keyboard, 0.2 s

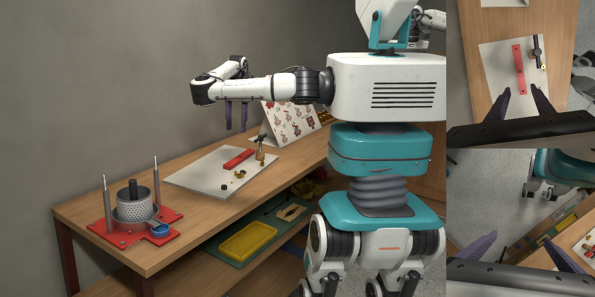R 664 294 1429, 0 100 0, -100 0 -3, 128. L 53 478 1488, 0 100 -1, 85 0 -53, 55. Base. Camera 645, 0 36 93, 100 0 0

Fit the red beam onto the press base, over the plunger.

L> d14 f17 w20 q1
